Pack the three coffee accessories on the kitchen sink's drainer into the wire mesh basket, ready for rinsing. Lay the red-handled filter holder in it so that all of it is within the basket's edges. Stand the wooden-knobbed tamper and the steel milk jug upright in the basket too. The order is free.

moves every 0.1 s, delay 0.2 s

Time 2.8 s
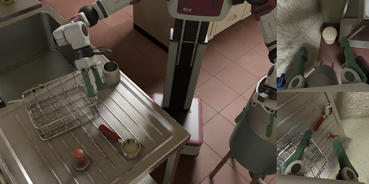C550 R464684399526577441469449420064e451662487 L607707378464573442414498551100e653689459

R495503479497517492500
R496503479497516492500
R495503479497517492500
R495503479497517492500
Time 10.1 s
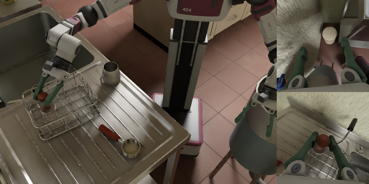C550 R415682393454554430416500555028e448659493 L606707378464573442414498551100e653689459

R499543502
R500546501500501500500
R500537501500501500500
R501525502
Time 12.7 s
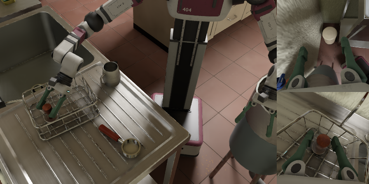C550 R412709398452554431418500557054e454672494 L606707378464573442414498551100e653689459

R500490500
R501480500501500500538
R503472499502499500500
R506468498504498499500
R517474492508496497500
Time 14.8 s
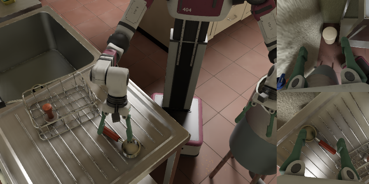C550 R487703366494593463402502521092e488662445 L606707378464573442414498551100e653689459

R509508499505498501500
R502505501
hold
hold
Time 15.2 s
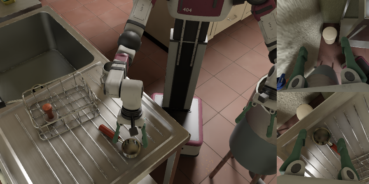C550 R496708364495596472401500517092e495656440 L607708378464573442414498551100e653689459

hold
R500507500 L501500500
R499515500
R499521500
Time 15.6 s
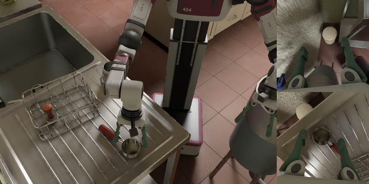C550 R496708364495596472401500517092e495656440 L606707378464573442414498551100e653689459

R500523500
R501519500
R500512500500500500460
R500507500500500500460
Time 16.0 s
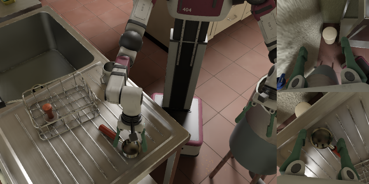C550 R495718364495596473401500517092e496656439 L607707378464573442414498551100e653689459

R500505500500500500460
hold
R500500500499500500460
R500499500499500500460
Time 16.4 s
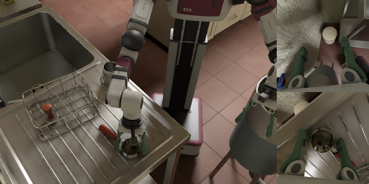C550 R496721364495596473401500517082e497654438 L607708378464573442414498551100e653689459

R499500501500500500460
R499500501500500500490
R500500500500500500490
R500500500500500500490
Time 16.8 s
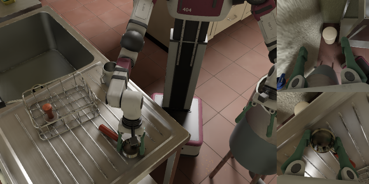C550 R496721364495596472401500517068e497656439 L607708378464573442414498551100e653689459

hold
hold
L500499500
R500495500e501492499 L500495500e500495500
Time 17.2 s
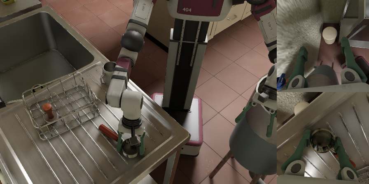C550 R496721364495596472401500517068e497656439 L607707378464573442414498551100e653689459

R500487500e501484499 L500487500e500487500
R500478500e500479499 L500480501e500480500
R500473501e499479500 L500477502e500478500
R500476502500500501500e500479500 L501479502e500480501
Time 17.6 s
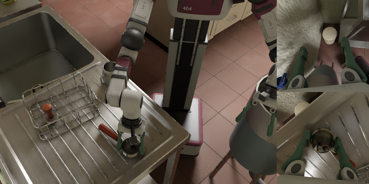C550 R495718364496596472401500517068e497650439 L606704378464573442414498551100e653683459

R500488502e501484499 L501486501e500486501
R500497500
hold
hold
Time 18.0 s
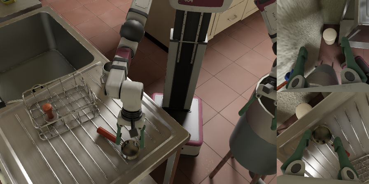C550 R495710365495596472401500517069e497644439 L607696378464573442414498551100e653677459

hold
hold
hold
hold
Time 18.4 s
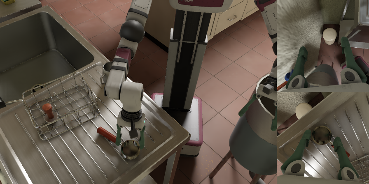C550 R495710364495596472401500517068e497644439 L607696378464573442414498551100e653677459

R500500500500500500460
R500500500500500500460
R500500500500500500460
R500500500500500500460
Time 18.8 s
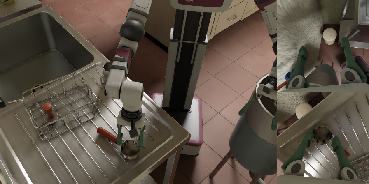C550 R495710364495596472401500517058e497645439 L607696378464573442414498551100e653677459

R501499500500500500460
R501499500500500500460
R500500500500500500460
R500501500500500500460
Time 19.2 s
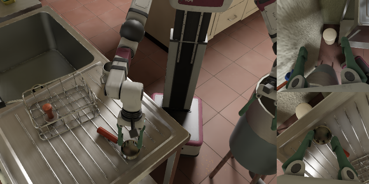C550 R496710364495596472401500517044e497644439 L607696378464573442414498551100e653677459

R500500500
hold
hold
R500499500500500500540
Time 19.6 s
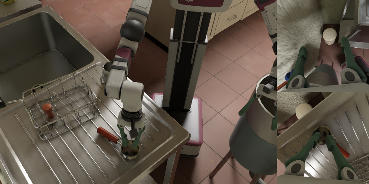C550 R496710364495596472401499517008e497644439 L607696378464573442414498551100e653677459

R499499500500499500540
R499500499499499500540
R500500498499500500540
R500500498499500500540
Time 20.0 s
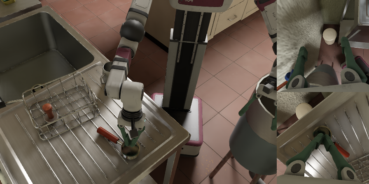C550 R495710364495596472401499516001e497644439 L607696378464573442414498551100e653677459

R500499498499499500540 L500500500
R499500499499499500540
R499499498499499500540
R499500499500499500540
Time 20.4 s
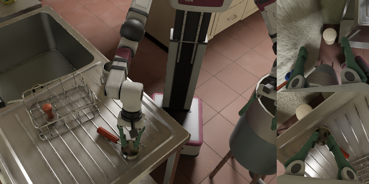C550 R495710363495595470401500515039e497643438 L607696378464573442414498551100e653677459

R500499499500500500540
R500499499499500500540
R500500499499500500534
hold
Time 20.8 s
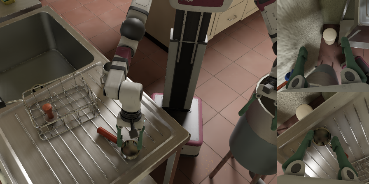C550 R495709362496595469401500514067e497642438 L607696378464573442414498551100e653677459

R500499500
hold
hold
hold
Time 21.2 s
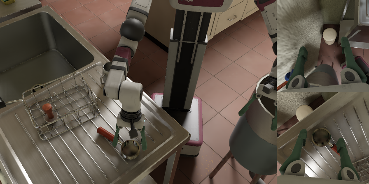C550 R495709362496595469401500515092e497643438 L607696378464573442414498551100e653677459

R500505500e501501498 L500505500e500505500
R500513500e501509498 L500513500e500513500
R500520500e501514498 L500520500e500520501
R500522500e501515498 L500522500e500521501
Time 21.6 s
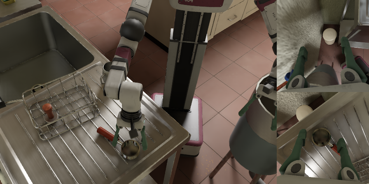C550 R495712362496595469401500514092e497644438 L607699378464573442414498551100e653680459

R500519499e500517499 L500520500e500520500
R500513500e498520501 L500513500e501516498
Re498513501 Le501507498
hold
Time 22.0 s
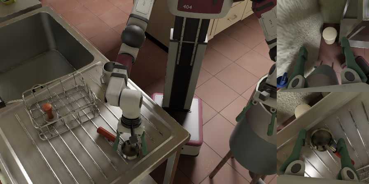C550 R495720362496595469401500514092e498652438 L607707378464573442414498551100e653688459

R500500501
L500501501
hold
R500500500500500500460
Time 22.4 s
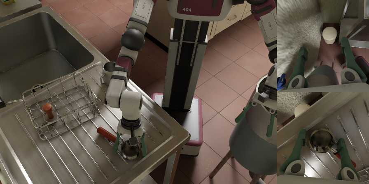C550 R495721362496595469401500515092e497653438 L607707378464573442414498551100e653688459

R500500500500500500460
R500500500500500500460e504483492
R501500500500500500460e505482492
R501499500500500500460e502493496
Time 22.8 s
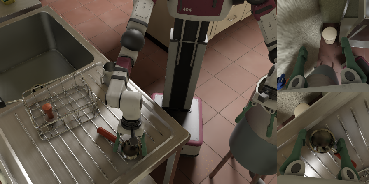C550 R495721362495595469401500515087e498651437 L607708378464573442414498551100e653688459

R500500500500500500460
R500499500500500500490
R500499500500500500490
R500499500500500500490
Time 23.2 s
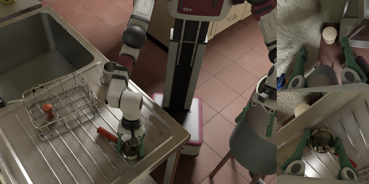C550 R495721362496595469401500515069e499648436 L607708378464573442414498551100e653689459

hold
hold
R500498501 L500498500
R500493501e499496501 L500493500e500494500
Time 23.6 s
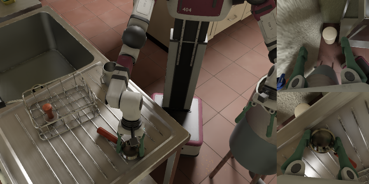C550 R495721362496595469401500515068e499648436 L607708378464573442414498551100e653688459

R500484500e499489501 L500485501e500485500
R500477501e500479500 L500479502e500480500
R500474502e501474499 L501478502e500478500
R501478502e500479499 L501481501e500481501
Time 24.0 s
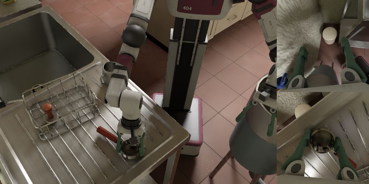C550 R495717362496595470401500515068e499643436 L606703378464573442414498551100e653683459

R501486501e500490500 L501489501e500490500
Re500499499
L500500500
R500499500
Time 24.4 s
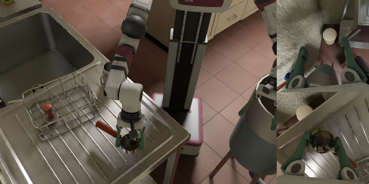C550 R495710362496595470401500515068e498638437 L607696378464573442414498551100e653677459

hold
hold
R496493502501498500500
R490489503502496500500e491503503
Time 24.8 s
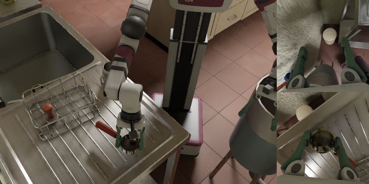C550 R495710362496595470401500515068e498638437 L607697378464573442414498551100e653677459

R482484505502493501500
R477480509503491501500
R472476515502489500500
R470474521501488501500
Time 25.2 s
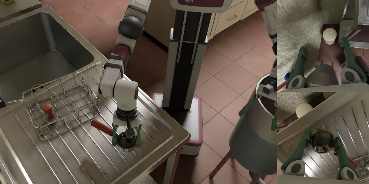C550 R490705364497596472400499507068e492642439 L607697378464573442414498551100e653678459

R468476529500487501500
R467479534500485500500
R466485538500484499500
R466490540500485499500
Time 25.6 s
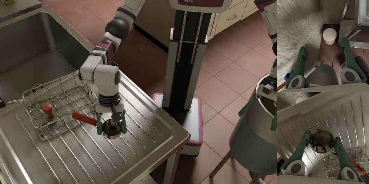C550 R476695374502596473401499488068e477650450 L607697378464573442414498551100e653678459

R467494541499485499500
R467496541499485499500
R467497542500485499500
R467497542500484499500
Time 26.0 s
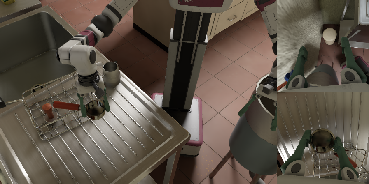C550 R461692391510596473406500465068e463653466 L606697378464573442414498551100e653678459

R467497541500484500500
R466497541500484500500
R466498540500484500500
R468501537500484501500
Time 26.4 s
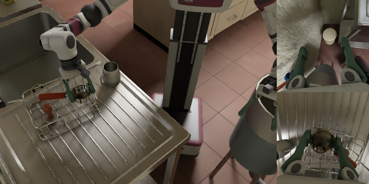C550 R445691411519595476420501441068e453649480 L606696378464573442414498551100e653678459

R474506531500484501500
R480511523500484501500
R489523512500489501500
R497535504500494501500
